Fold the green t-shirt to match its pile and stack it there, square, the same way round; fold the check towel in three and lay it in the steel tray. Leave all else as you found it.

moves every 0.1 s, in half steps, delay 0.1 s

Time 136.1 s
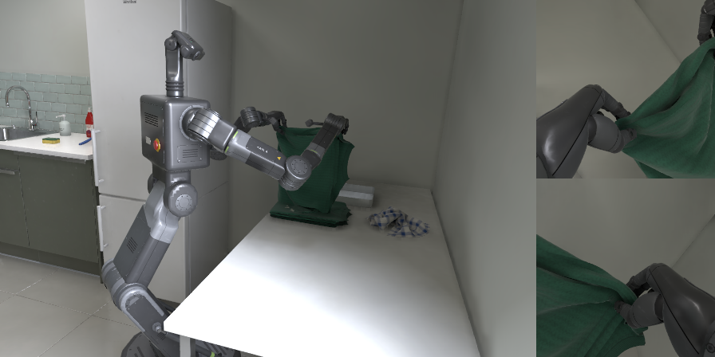C516 R576564672519573566520431570002t521542622i521562627m504558626r488549622l472551610e525582568 L520564690545572553453570445003t516466624i522448626m509448627r488455620l472451609e444590702

R505518524497502500500 L504518527497500502500e485496520
R503516522497502500500 L503516522497500502500e488496518
R502510516 L502512516e491500511
R500506510m501486493 L499506508
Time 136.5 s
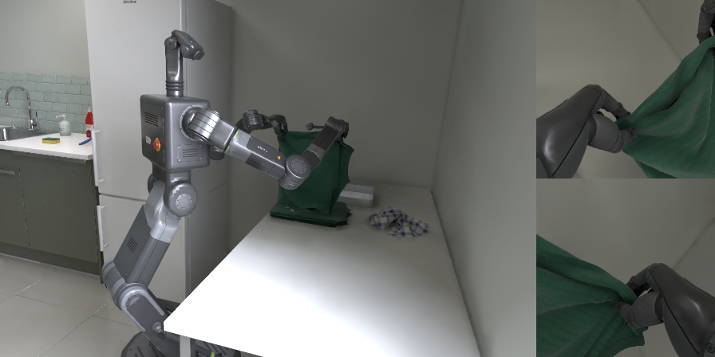C516 R578569678519574565520433571002t521542622i521562627m504557626r488549622l472551610e524583572 L522569695544574551452567444003t516466624i522448626m509448627r488455620l472451609e441590705

R497498502
hold
hold
hold
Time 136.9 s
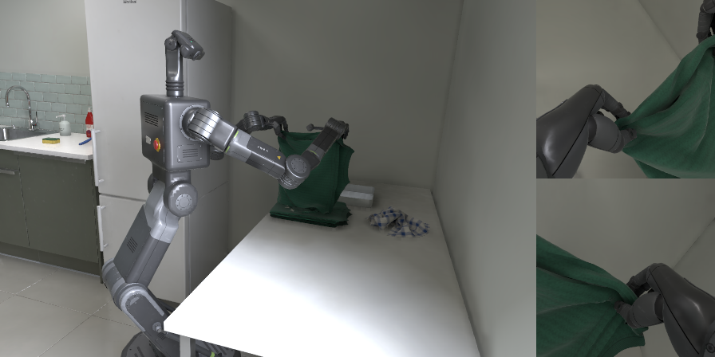C516 R578570679519574564521433571002t521542622i521562627m503557626r488549622l472551610e524583573 L523570696544574551452567444003t516466624i522448626m509448627r488455620l472451609e440591706

hold
hold
hold
hold
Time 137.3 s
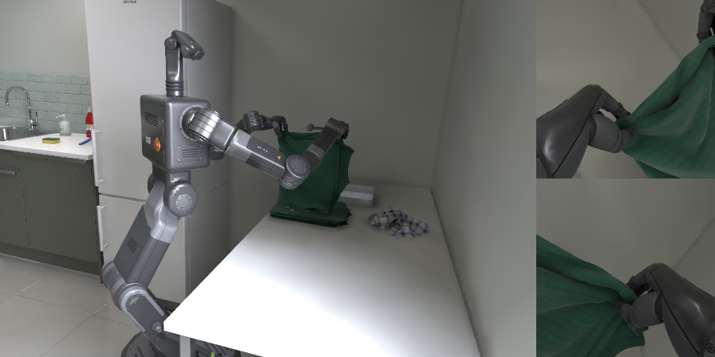C516 R578570679519574564521433571002t521542622i521562627m503557626r488549622l472551610e524583573 L523570696544574551452567444003t516466624i522448626m509448627r488455620l472451609e440591706

hold
hold
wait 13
R497498502 L497498502
R500504507 L500504507
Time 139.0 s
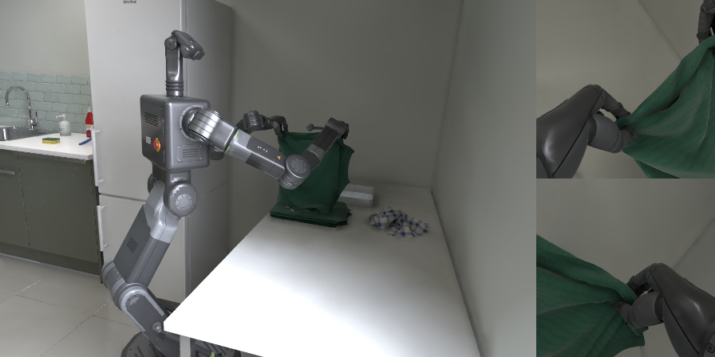C516 R578570679519574564521433571002t521542622i521562627m503557626r488549622l472551610e524583573 L523570696544574551452567444003t516466624i522448626m509448627r488455620l472451609e440591706

R502510516498500501500 L502512516498500501500
R503518522 L505518524497500502500
R504520527 L505522528497500502500
R507524530 L505526531497500502500
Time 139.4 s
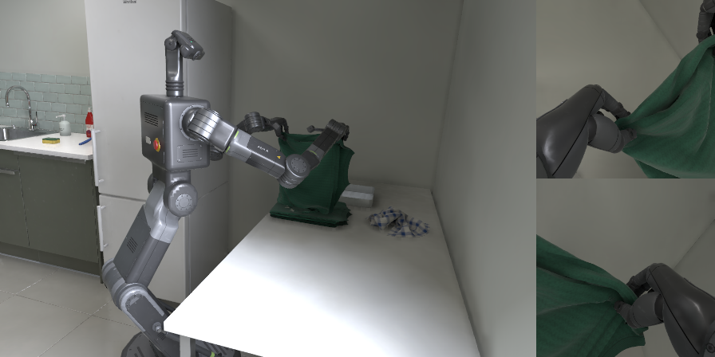C516 R579573682519575564521433572002t521542622i521562627m503557626r488549622l472551610e524583576 L524573699543575550451566443003t516466624i522448626m509448627r488455620l472451609e439592706

R508526531 L506528533497500502500
R508530536499500498500 L508530536497500502500
R508532536 L510532537497500502500
R508532539497500500500 L510532537497500502500
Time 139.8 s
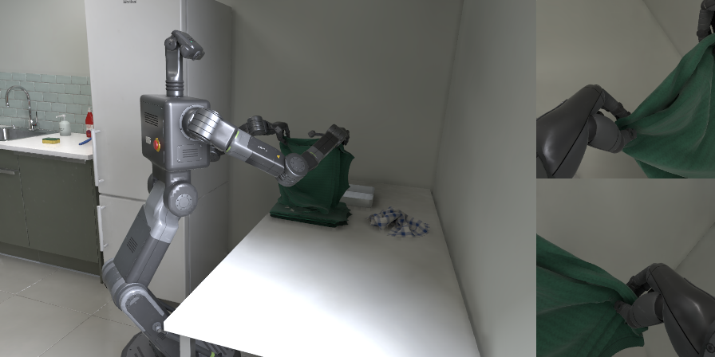C516 R581578687519575564521434572002t521542622i521562627m503557626r488549622l472551610e523583582 L526578705541577549450564442003t516466624i522448626m509448627r488455620l472451609e435593708

R508532539 L510532537497500502500
R510530537 L508532539497500502500e485500513
R508530536500502500500 L510532537495500503500
R508530536498502501500 L508530536
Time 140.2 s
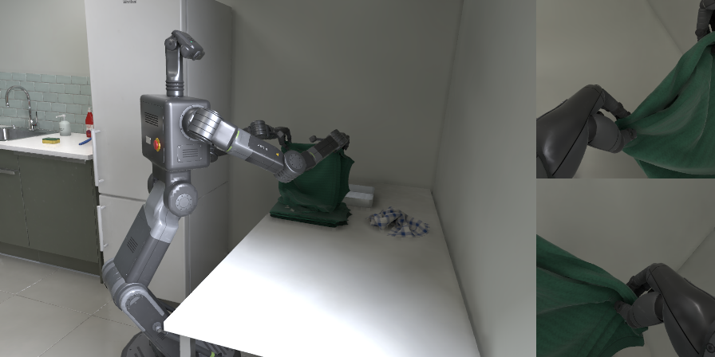C516 R584586696518576563521435573002t521542622i521562627m503557626r488549622l472551610e522582590 L528586713540579547449561440003t516467624i522448626m509448627r488455620l472451609e432595710

R509528533 L507530534497500502500
R509526530t500533481 L507528530497500502500
R507524527 L507524527497500502500
R505520524499500498500 L506518523
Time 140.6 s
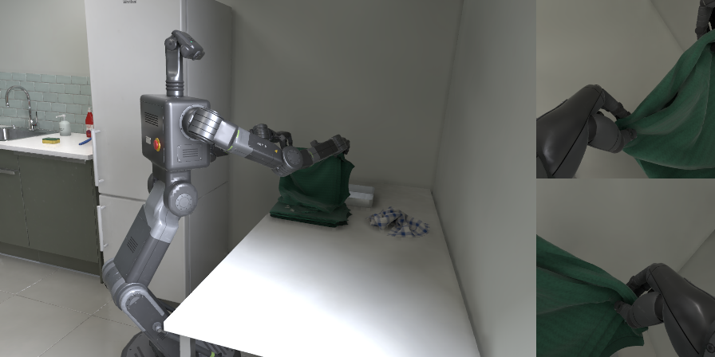C516 R586593703518576562522435573002t521542622i521562627m503557626r488549622l472551610e520580599 L531593720538581544447558438003t516467624i522448626m509448627r488455620l472451609e430595712

R503516518 L502514520498500501500
R500508510 L501508512
hold
hold
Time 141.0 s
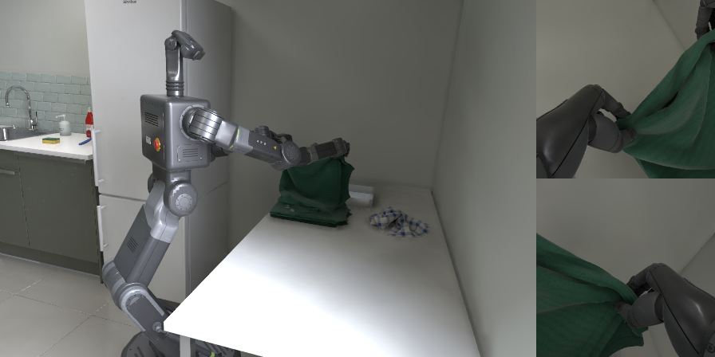C516 R587596706518576562521436573002t521542622i521562627m503557626r488549622l472551610e518576606 L532596724537582544447557438003t516467624i522448626m509448627r488455620l472451609e429596712

hold
Li496526487
hold
R497496495 L500496497
hold
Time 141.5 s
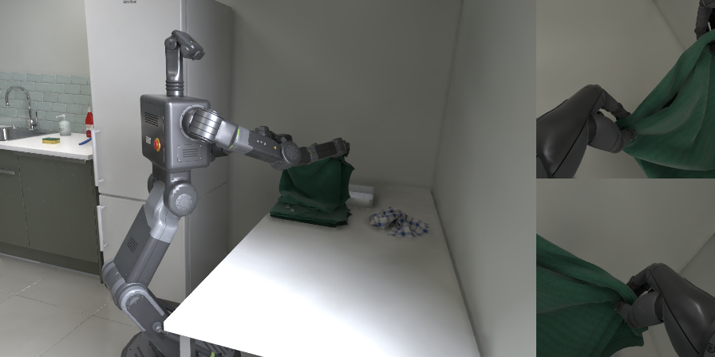C516 R587596706519576562521436573002t521542622i521562627m503557626r488549622l472551610e518576606 L532596723537582544447557438003t516467624i522449626m509448627r488455620l472451609e429596712

hold
hold
hold
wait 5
R495504493498500501500 L495504493
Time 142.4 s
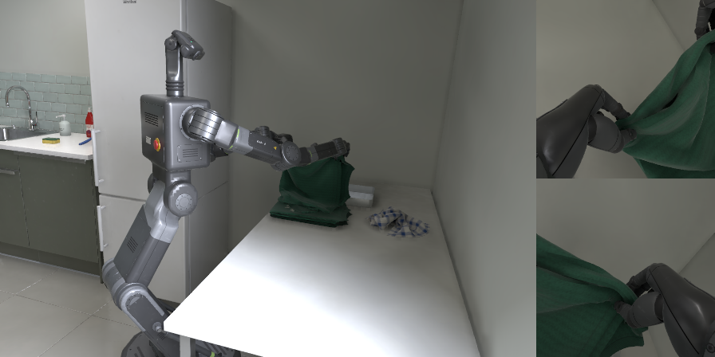C516 R587596706518576562521436573002t521542622i521562627m503557626r488549622l472551610e518577605 L532596723537582544447557438003t516467624i521449626m509448627r488455620l472451609e429595712

R493510487 L495512489498500501500
R493518483498500501500 L494518485
R492518481497500500500 L493520483498500501500
R490522480496500501500 L492524479498500501500
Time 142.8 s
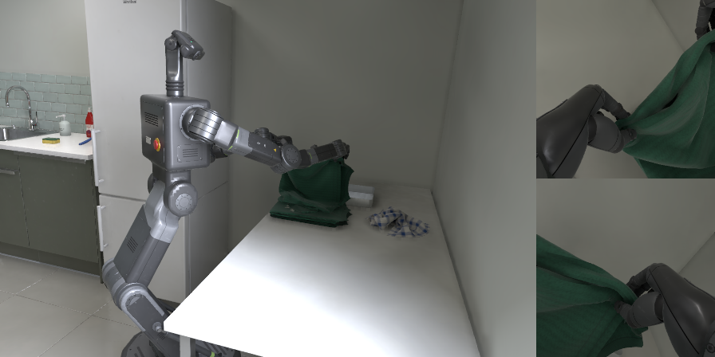C516 R587599704518577561522436574002t521542622i521562627m503557626r488549622l472551610e518579604 L531598721537582543447557437003t516467624i521449626m509448627r488455620l472451609e429597711

R490524480496500501500 L492526479497500502500e498508494
R491526477497500502500 L491526477
R490528475497500502500 L489528478497500502500
R489528474496500501500 L490532475497500502500
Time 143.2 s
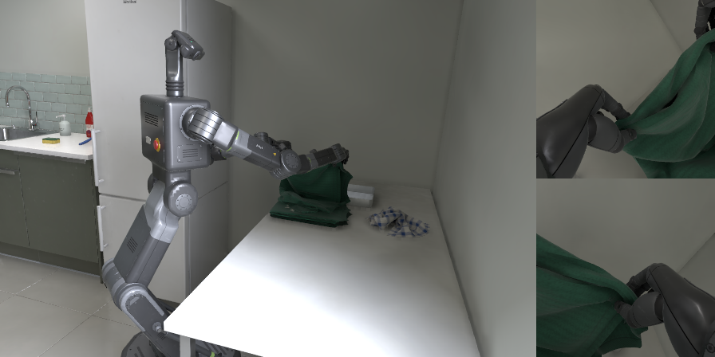C516 R585604700517579559522439576002t521542622i521561627m503557626r488549622l472551610e518583599 L530604717536583542446555436003t516467624i521449626m509448627r488455620l472451609e428599710

R489532474494500502500 L489532474
R489532474494500502500 L489534471498500504500
R489534471494500502500 L489534471
R488534469496500501500 L489534471497500502500
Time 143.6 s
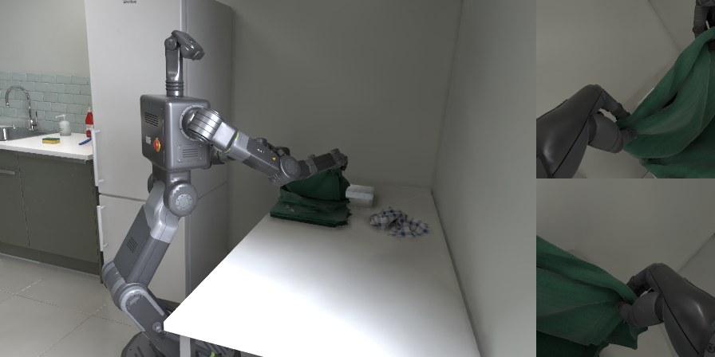C516 R583611694516581556523442578002t521542622i521561627m503557626r488548622l472551610e517588595 L528611712534585540445553435003t516467624i521449626m509448627r488456620l472451609e426602707

R488536469496500501500e498520470 L488538469497500502500
R488536469494500502500l500499500 L488536469497500502500
R487536468494500502500 L487538468497500502500e495512486
R487536468494500502500 L487536468497500502500
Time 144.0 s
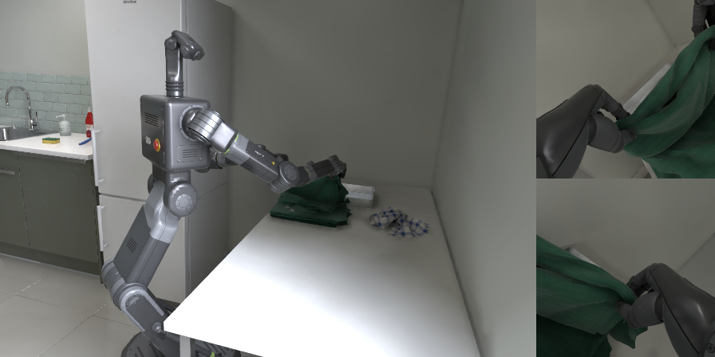C516 R581619688516584553523445580002t521542622i521561627m503557626r488548622l472551610e517592588 L526619706533586538444551434003t516467624i521449626m509448627r488456620l472451609e425606703

R487536468494500502500 L487538468495500503500
R487536468494500502500 L487538468
R487536468494500502500 L488536469497500502500
R485534469494500502500 L487536468497500502500
